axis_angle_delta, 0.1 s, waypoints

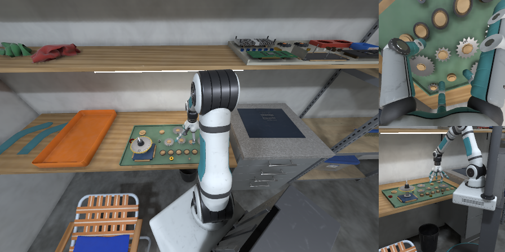R 461 -217 105, 0 1 -100, 90 -44 0, 106, tips 0 -61 147, 113 -37 129, 36 49 146, -36 49 147, -113 -37 129. Base. Camera 7 138 781, 57 -42 -71, -59 -81 0

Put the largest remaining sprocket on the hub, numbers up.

position: -2.8 -6.5 -2.0; rotation: -0.36 -0.09 0.93 1.6; gripper: 10.6; thumb: 0.0 0.0 0.0; index: -0.1 0.0 0.1; middle: -0.1 -0.1 0.0; ring: 0.1 -0.1 0.0; little: -0.1 0.0 -0.1
base: 0.1 0.1 -0.1
